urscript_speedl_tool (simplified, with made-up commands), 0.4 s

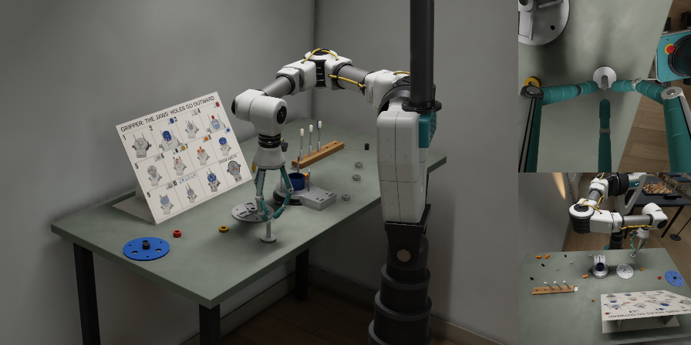R 32 963 1933, 0 100 0, 52 0 -86, 21, tips 0 -17 199, 15 9 200, -14 9 200. Base. Camera 1043, 0 40 92, 100 -1 0

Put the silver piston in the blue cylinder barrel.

speedl(in_tool([-0.001, 0.000, 0.058, 0.00, 0.00, 0.00]), a=5)
rq_move(224)
set_thumb([0.000, 0.000, 0.000])
set_index([0.000, 0.000, 0.000])
set_middle([0.000, 0.000, 0.000])
set_base([0.000, 0.000, 0.000])
